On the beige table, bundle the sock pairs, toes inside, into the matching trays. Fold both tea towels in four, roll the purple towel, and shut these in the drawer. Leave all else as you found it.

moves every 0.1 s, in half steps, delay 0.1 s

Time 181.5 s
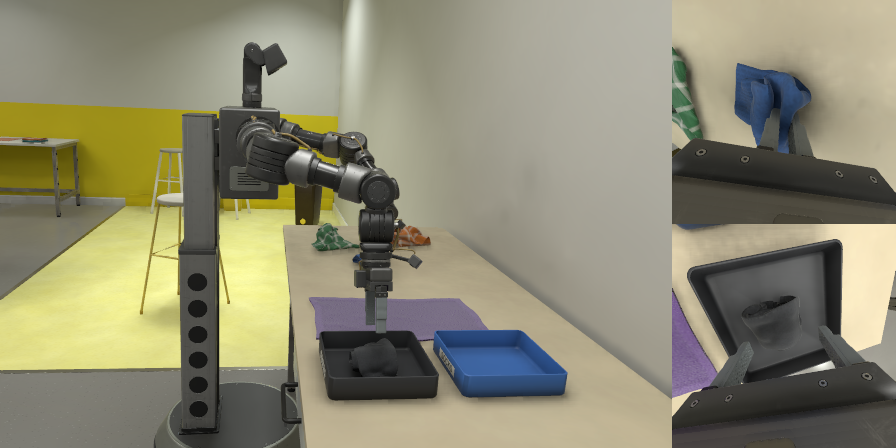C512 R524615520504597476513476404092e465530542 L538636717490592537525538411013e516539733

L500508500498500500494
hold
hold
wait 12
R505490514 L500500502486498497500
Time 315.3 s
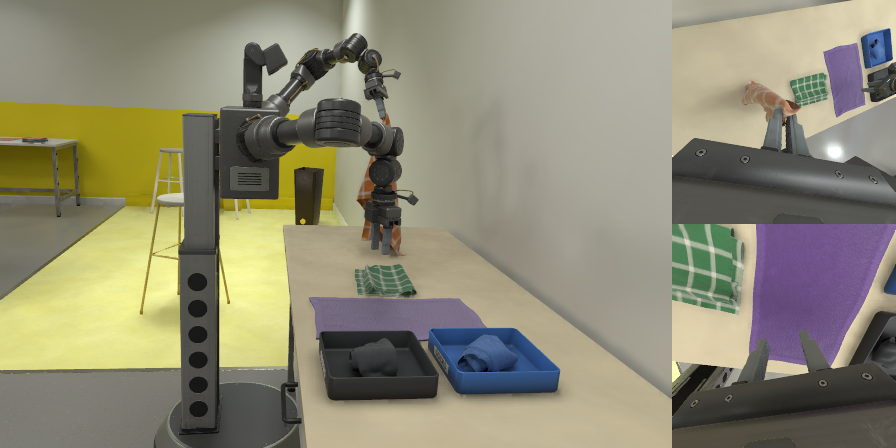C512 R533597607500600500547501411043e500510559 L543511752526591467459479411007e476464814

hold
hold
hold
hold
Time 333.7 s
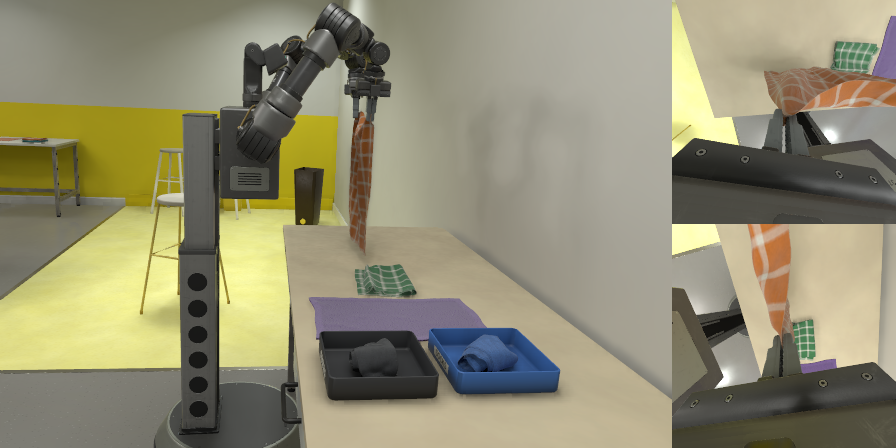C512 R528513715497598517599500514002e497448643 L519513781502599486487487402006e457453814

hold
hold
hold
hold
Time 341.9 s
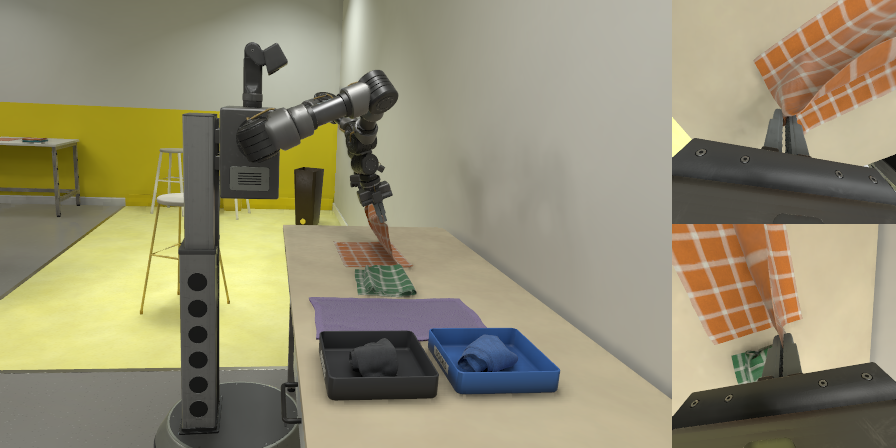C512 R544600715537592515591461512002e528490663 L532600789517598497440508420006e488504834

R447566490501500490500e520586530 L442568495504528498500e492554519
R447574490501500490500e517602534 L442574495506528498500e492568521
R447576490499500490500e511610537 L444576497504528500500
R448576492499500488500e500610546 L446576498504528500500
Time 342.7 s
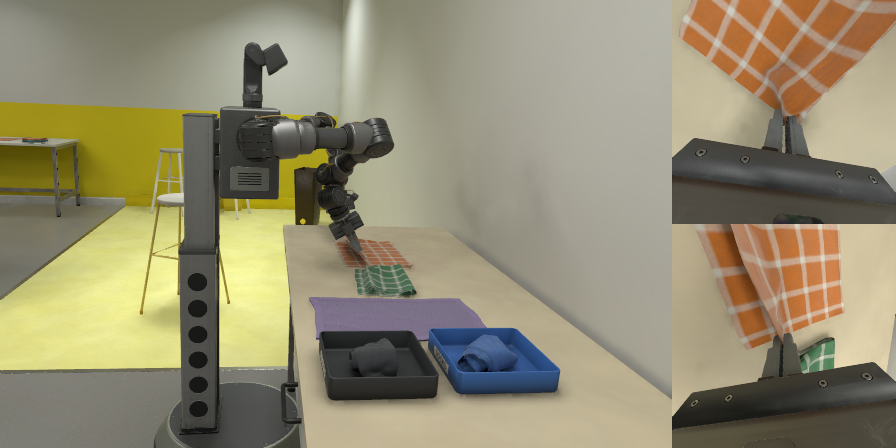C512 R524627711549586515586450512002e530525678 L511628787517598497416513447006e486525839

R472546496 L470548496502512500500
R480534496498500496500 L482534499
R490524497 L488522497500504500500
R496512498 L496510498
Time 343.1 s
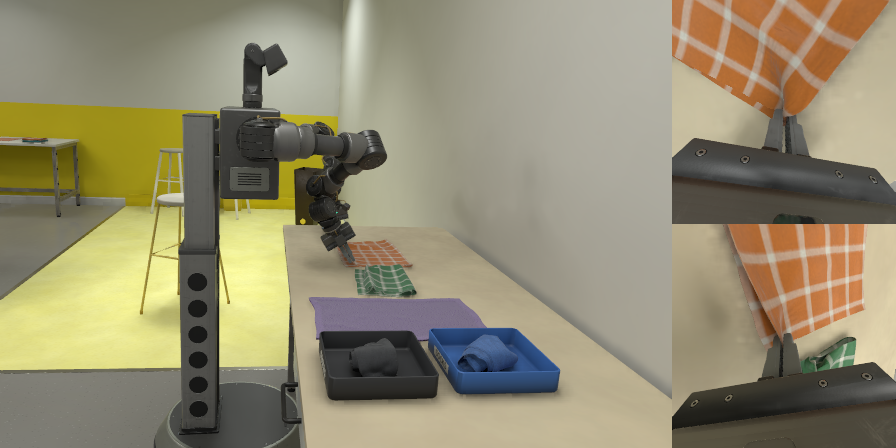C512 R519635711551585514584447512002e526535685 L506637786517598497413514453006e484536840

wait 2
L500500500
hold
L504500502498500494500
L510498505498502480500
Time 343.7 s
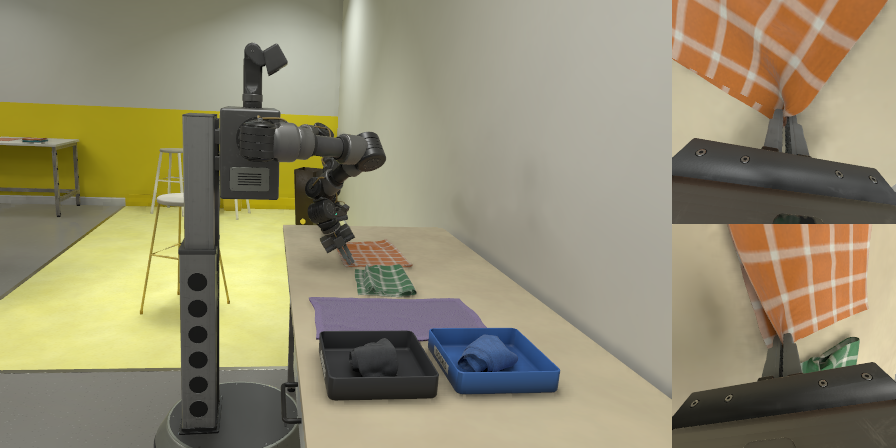C512 R519636711551585514584447512002e526536686 L506638786517598497413514453006e483537840

L513496509496504470500
L511494509495506463500
R500498500500500500513 L507492509496504470509
L504494506
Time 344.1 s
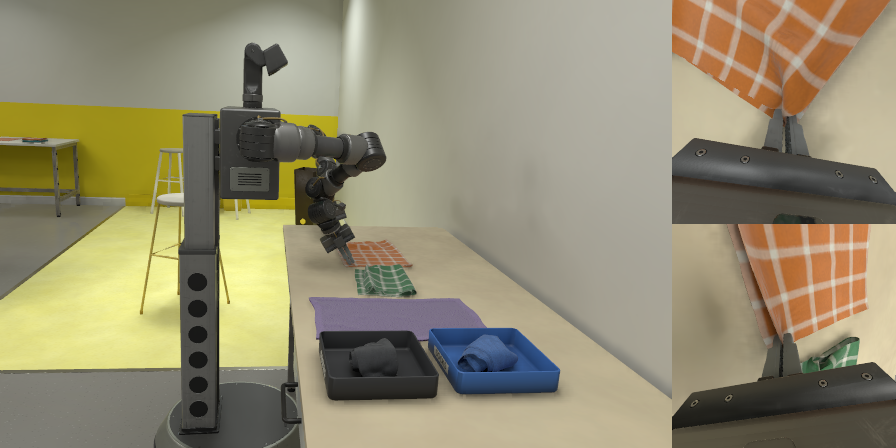C512 R519636711551585514584447512002e526536685 L508637787533594494415527455006e473540846

R500496498500500500509 L500494502500500494511
hold
R498498500 L496498500500500500503
R494500500 L494500502
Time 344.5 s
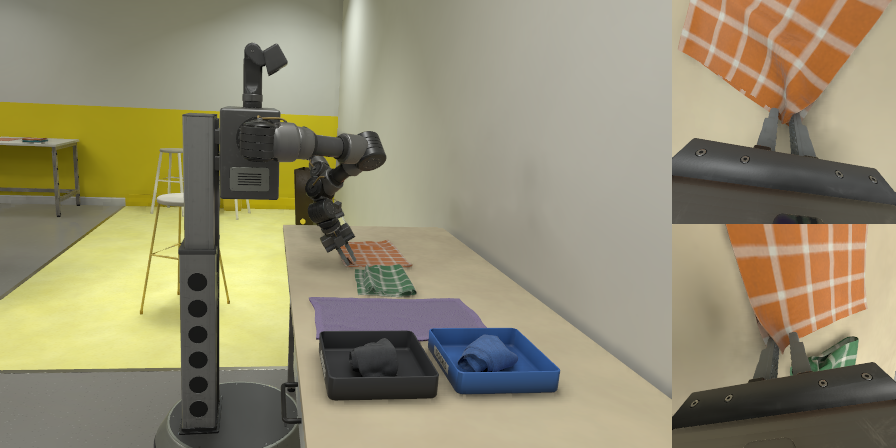C512 R519636710551585514584447512016e526536685 L508636788540591494417534455017e467542849

R490498499504500500500 L488498501
R484498497508496501500 L484498503
R478498496512492501500 L476498502
R473500492514490501500 L470498504
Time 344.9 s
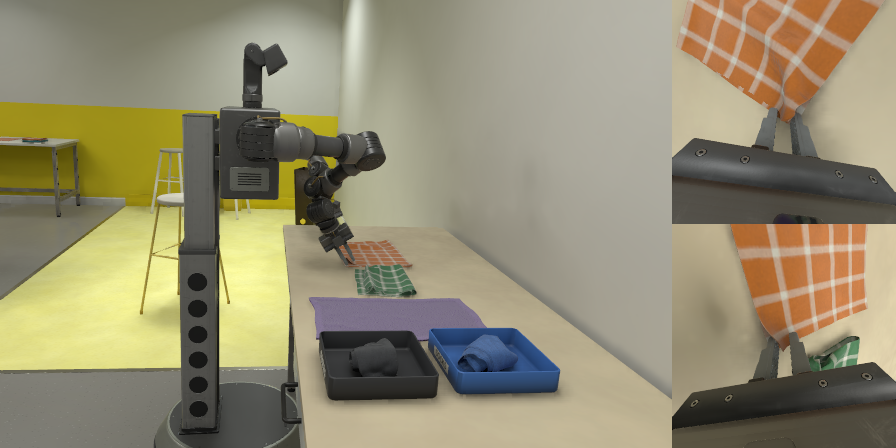C512 R517635710551585517584447511016e525536686 L506636789540591494417534455020e466542850

R473498492516492501500 L468498503
R477498492516492501500 L471496506
R485490493511496507505 L480488500500498504503
R491476491507508519500 L488474499497490514500
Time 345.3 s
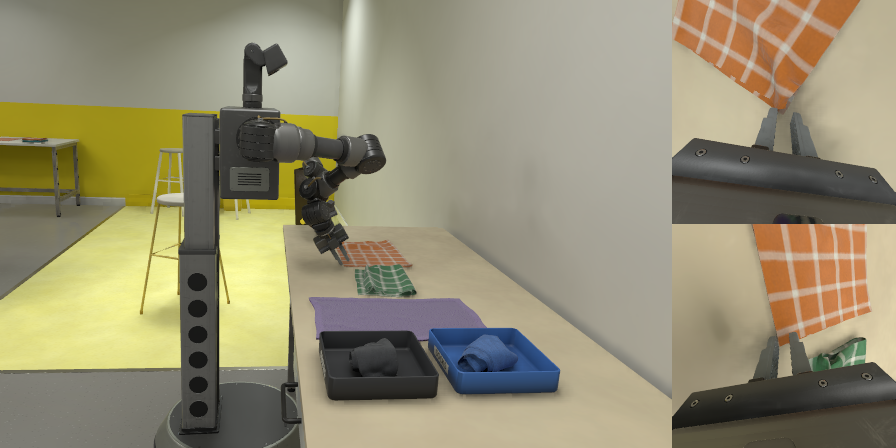C512 R512635709549583528584447511016e526538685 L500635789540591494417534455020e460543852

R496462494502516528508 L492458495496486522504
R496454494502520530500 L496450498498482524500e572430476
R496460496500516526500 L496456500500486520500e558440475
R494476500501508514500 L498474504
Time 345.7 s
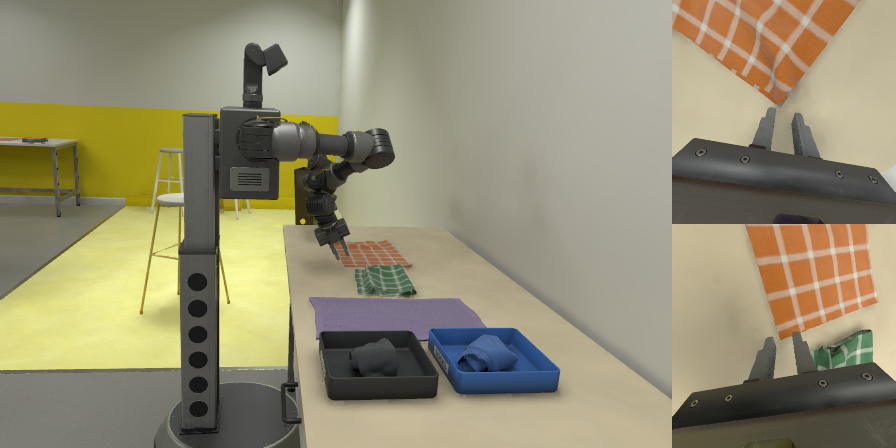C512 R511629708538589527592460503024e532531674 L498629789531595494418523448024e468535849

hold
hold
hold
R506496498499514508500 L528490478500488506500
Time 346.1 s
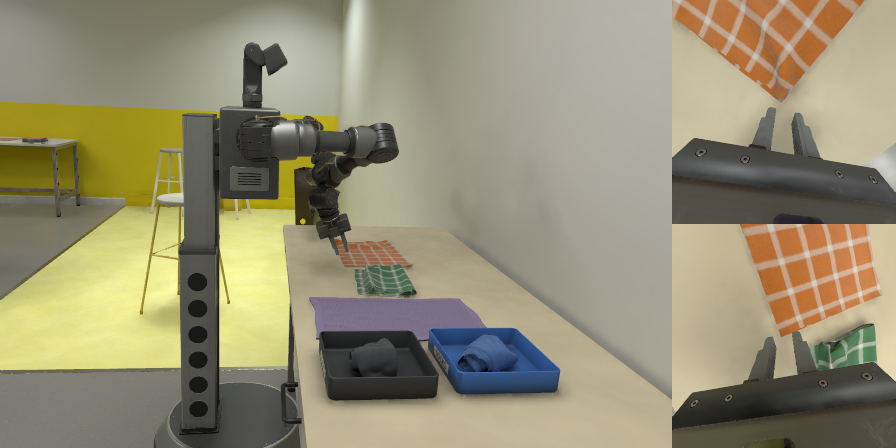C512 R510626708533591526594466499024e534528670 L498625789526596495418520446024e472530848

R508490497501528516503 L558478457499478510503
R512488499500536520500 L577472444499472512500
R512490497500536522500e508478475 L577476442499470512505
R510492501500536522500 L573480444499470510500
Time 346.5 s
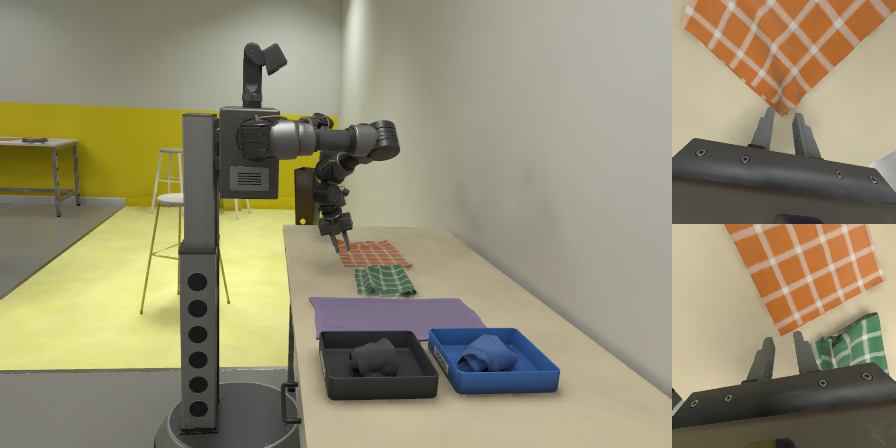C512 R511625708529593521595473485027e535526667 L507622783522598497424515436027e486525839

R506492502500536522503 L569484443499470510500
R506494502500536520500 L565488443499470510500
R506496500500536520500 L567490441497470510504e556482426
R506498500500536520500 L565492441497472512500
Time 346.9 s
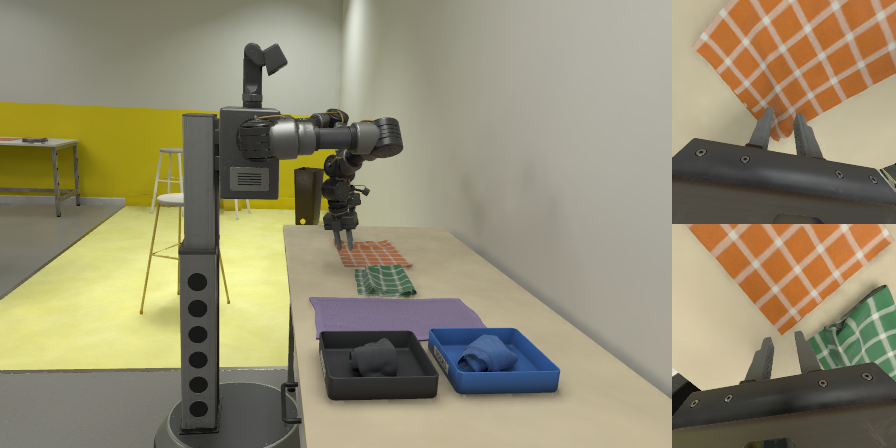C512 R513623708520597515592487462030e537523662 L520619772515599500438509422029e501520824

R506498502500536522504 L565494439497472512500
R504498502500536522500 L561496439497472510500
R504498502500536522500 L559498439497470510503
R504500502500536520500 L557498438497470510500
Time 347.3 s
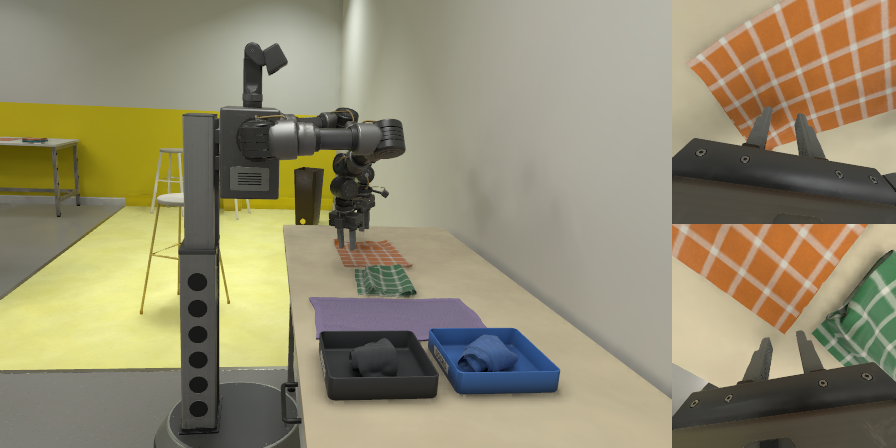C512 R514623708509599512581500441034e538524657 L533618761507600501454504411033e510519810

R504500502498536520500 L557500436499472510500
R504502502499534514500 L560504433500474506500
R506504504498534506503 L562508427502474502500
R506508504496534502500 L565514419502474500500
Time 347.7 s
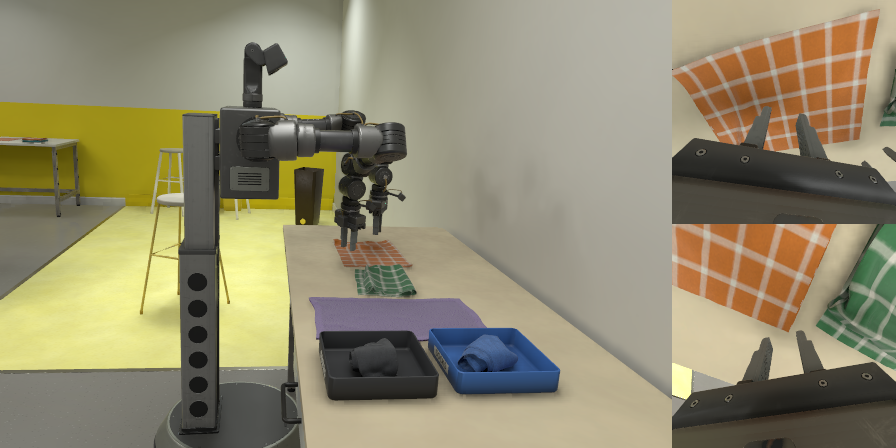C512 R515623709499599510564509423034e539526653 L545618748500600500472500404036e517521795

R506512504496534502504 L565518415502474498503
R506516504496532502500 L565526415502474498500
R504518504498534502500e497512512 L563532417504474498500
R506520504496534502500 L556536424504474498500
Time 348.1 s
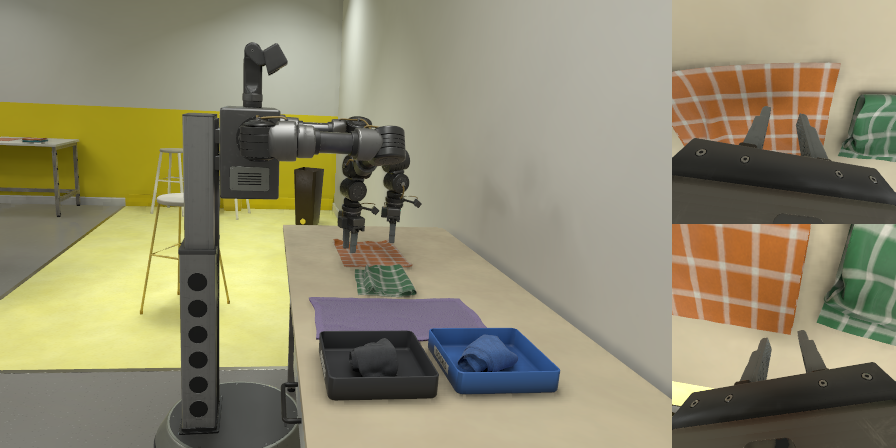C512 R516625710499600508544507411038e538529654 L557622732499600502489502401039e522527773

R504522502496534502500 L547536434504476498500
R502524502496534502500 L534536453502476498500
R500524500496532502500 L522536470502476498500
R502528500498520500500 L513536487502484498500
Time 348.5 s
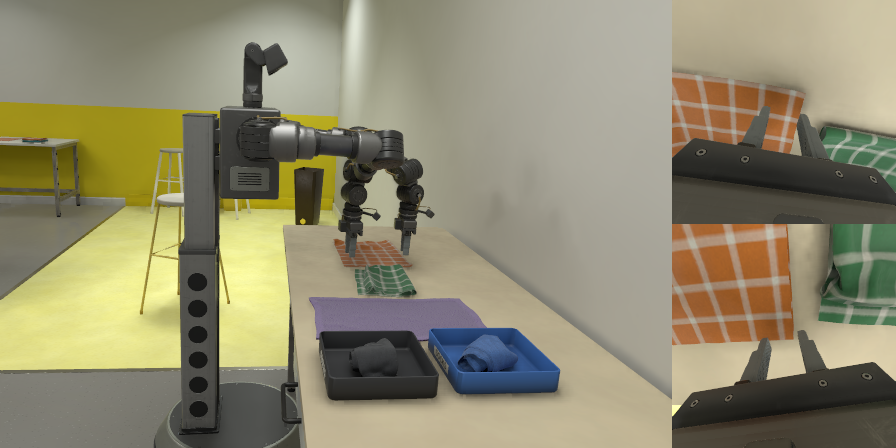C512 R517629710499600505523505403038e538532657 L567629719499600504506504400039e521536749

R500530502500508500500 L504534494
R500522502 L502522500
L500508500500500498500
hold
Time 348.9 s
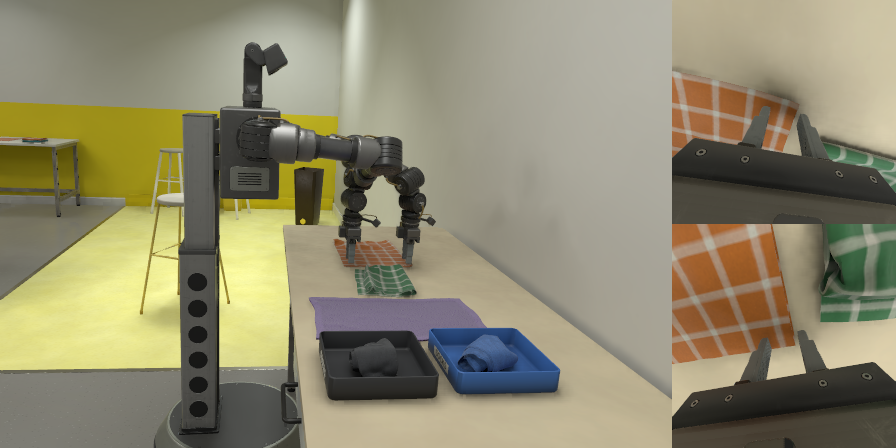C512 R517635710499600505514505401038e537537657 L568635717499600505513505401039e518542741

hold
L500500500
R500500498
hold
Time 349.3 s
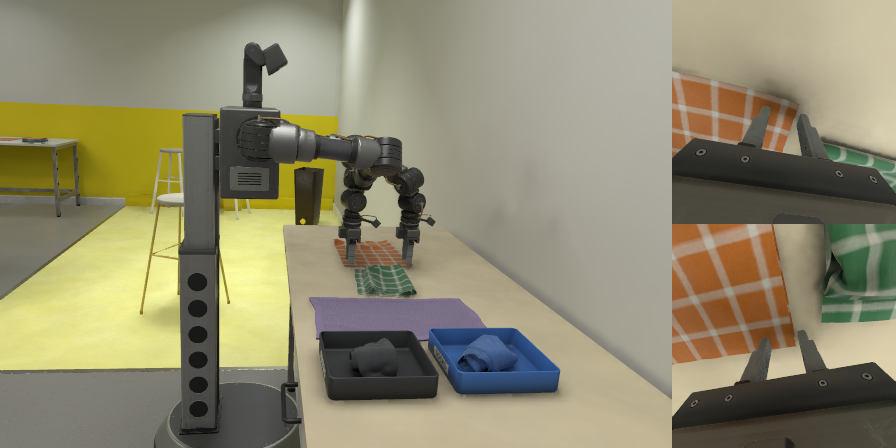C512 R517635710500600505514505401038e537537657 L568635717500600504514505401039e518542741

R498500498
hold
hold
hold
R498510500 L500510500
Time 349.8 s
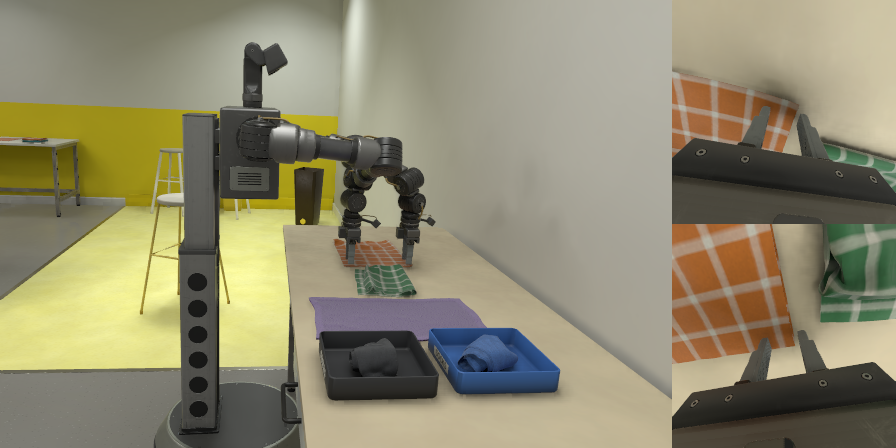C512 R517635710500600505514505401038e537537657 L568635717500600505514505401039e518542741

R498518500 L498518500
R498520500 L498522498
R500514500 L500516500
R500510500 L500510500
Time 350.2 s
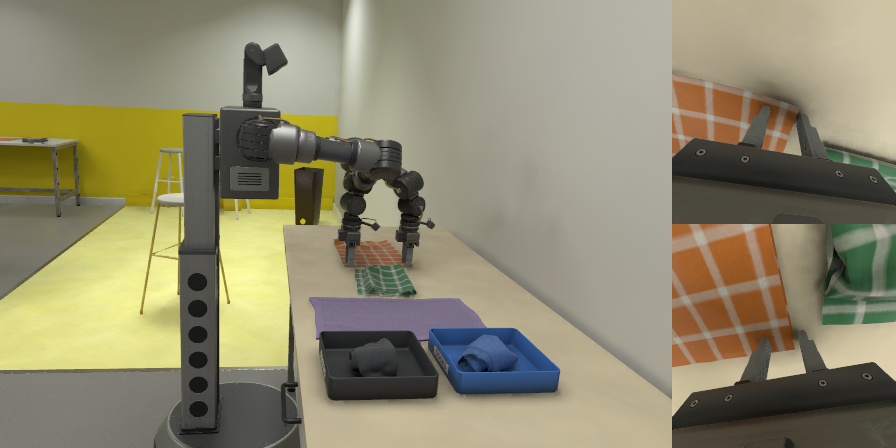C512 R517638710500600505514505401038e537539657 L568638717500600504513504401039e518544740

R498508500500500500496 L500506502500500500496
R498504504 L500502502
R498502506500500500491 L500502506500500500491
R500502506 L500502506
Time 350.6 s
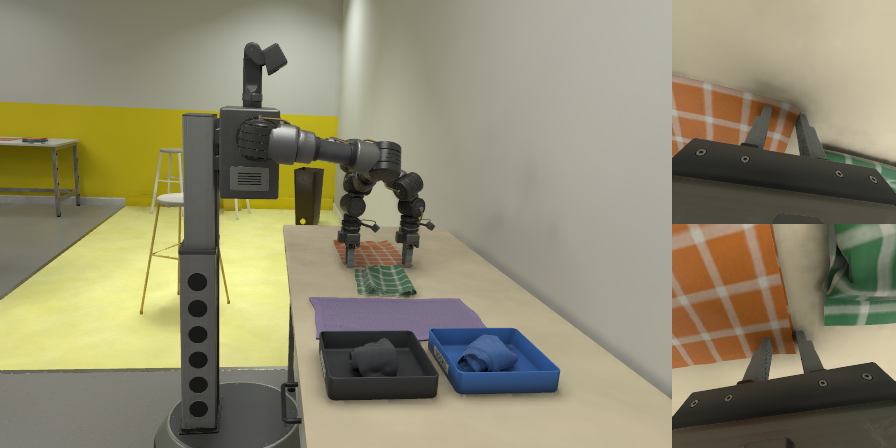C512 R517639710500600505514505401030e537540658 L568639717500600505513505401029e517546739

R500502506500500500493 L499502508500500500494
R499502508 L499502508
R500502506498500500496 L499502508500500500495
R499502508 L500502506
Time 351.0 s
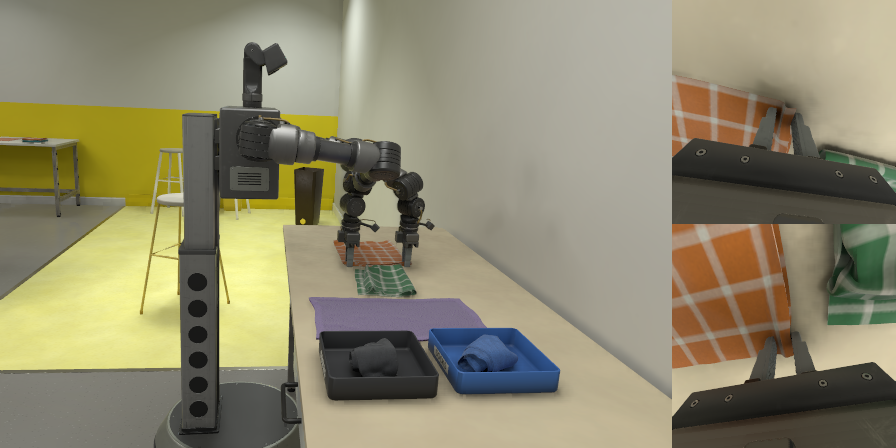C512 R516639712500600505514505401018e537540658 L568639719500600505513505401018e518545741

R499502508500500500494 L500504506500500500495
R499504508 L499504508
R500504506500500500494 L499504508500500500493
R499504508500500500494 L499504510500500500493
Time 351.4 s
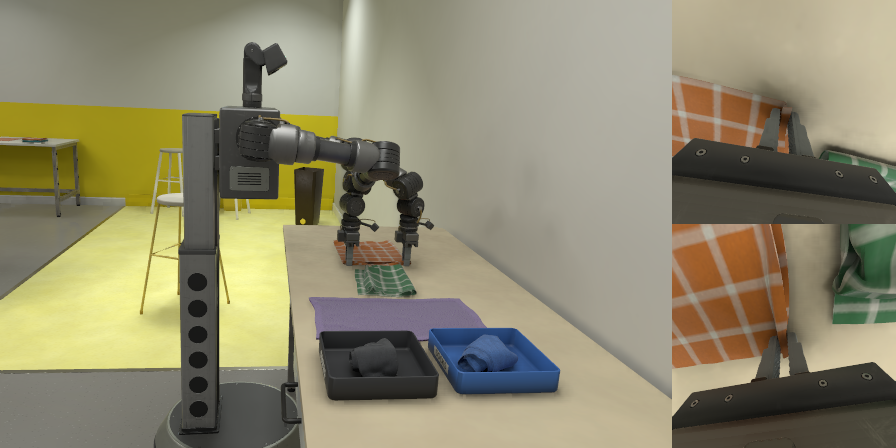C512 R516639713500600505514505401007e536540660 L568639720500600505513505401010e518545743

R499504510 L499504510498500500495
L499504508500500500495
R500502504 L500502506500500500495
R500492502 L500492504
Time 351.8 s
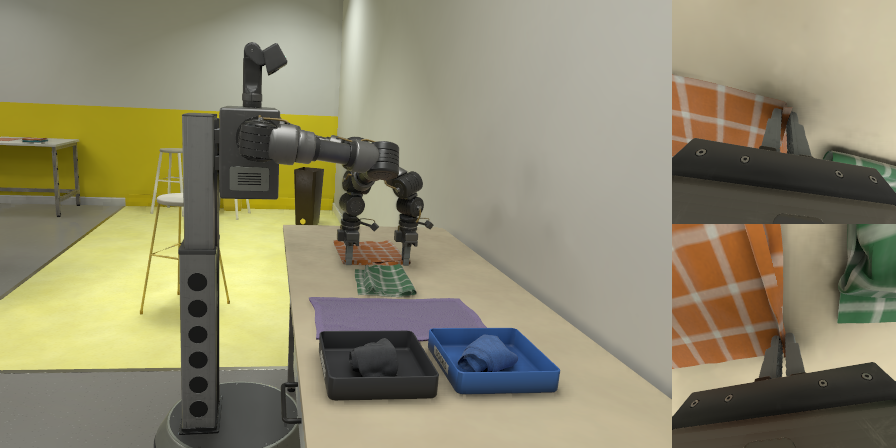C512 R516639714500600505514505401007e536540661 L567639721500600505513505401009e519544746

R500480504 L500480506
R500470506 L500468504
R498468504 L500468504
R498478502 L500478502
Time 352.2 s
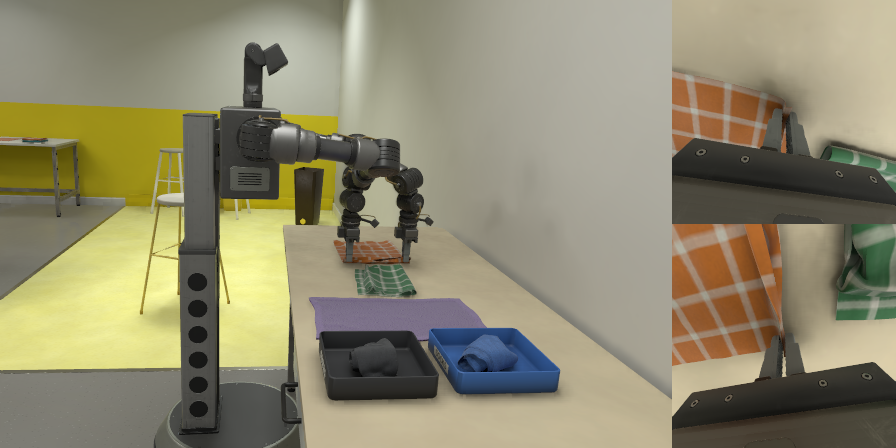C512 R516635715500600505514505401006e536538662 L567635722500600505513505401008e520541749

hold
hold
hold
hold
